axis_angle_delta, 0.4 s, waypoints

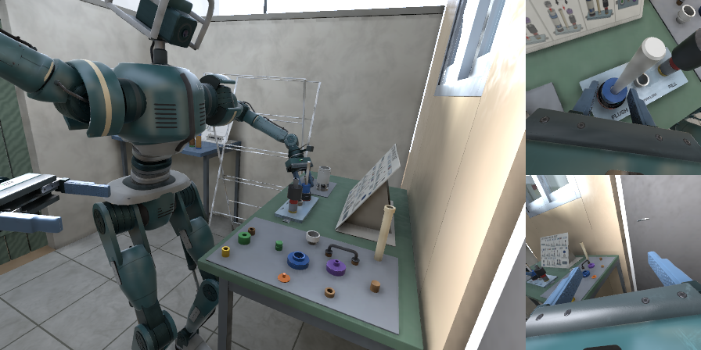R 320 -361 264, 82 57 -4, 57 -82 0, 110. L 313 481 70, 58 -30 -75, -45 -89 1, 50. Base. Camera 759 -516 458, -53 79 -31, 82 57 7

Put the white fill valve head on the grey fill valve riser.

right position: 0.0 0.0 0.0
left position: 0.0 0.0 1.4; rotation: 0.78 0.60 -0.18 0.1
base: 0.0 0.0 0.0
